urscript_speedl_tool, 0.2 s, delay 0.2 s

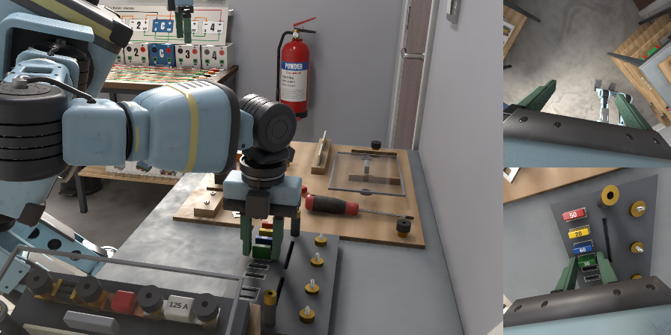R 16 415 654, -1 100 0, 97 1 -22, 36. L -209 208 1530, 0 100 0, 32 0 -95, 110. Base. Camera 1255, 0 39 92, 100 0 0

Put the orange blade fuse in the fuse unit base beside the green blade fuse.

speedl(in_tool([0.037, -0.024, -0.171, 0.00, 0.00, 0.00]), a=5) # right
rq_move(173) # right
speedl(in_tool([0.000, 0.000, 0.000, 0.00, 0.00, 0.00]), a=5) # left
rq_move(0) # left
set_base([0.000, 0.000, 0.00])
